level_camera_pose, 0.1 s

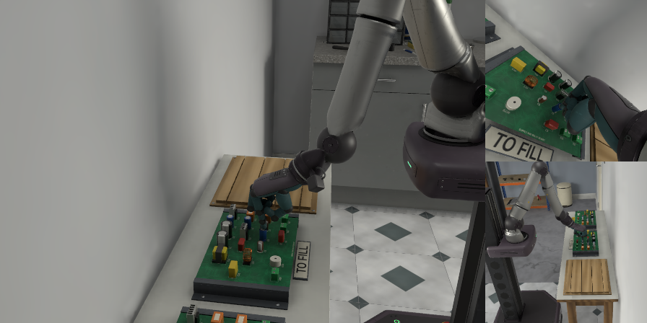R 42 536 915, -12 99 10, -98 -13 17, 0, tips 21 44 80, 18 46 124, 6 44 74, -10 40 66, -22 38 59. Base. Camera 586, 0 39 92, 100 1 0
R510634479488599510402487517000t500500500i500500500m500500500r500500500l500500500 B500500500

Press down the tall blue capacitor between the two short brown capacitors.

R512636479491599510402490517000i500501500l500500501
